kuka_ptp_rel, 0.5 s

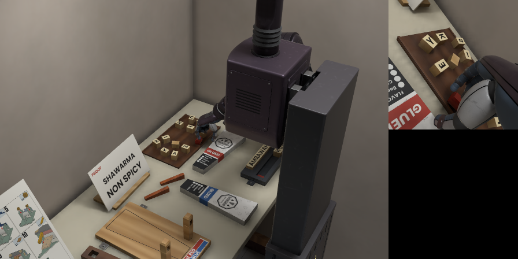R joints -15 38 -6 101 40 -44 -9, 372 -274 63, -1 0 -100, 95 31 -1, 25, tips 13 13 105, 13 65 105, 6 37 62, -8 34 55, -18 32 50. Torso joints 842. Base. Camera -364 965 1151, 43 -68 -59, -85 -53 -1

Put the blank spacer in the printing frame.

PTP_REL {A1 20.03, A2 -6.47, A3 -8.99, A4 -15.63, A5 2.53, A6 -3.69, A7 -8.73}
GRIP(25.0)
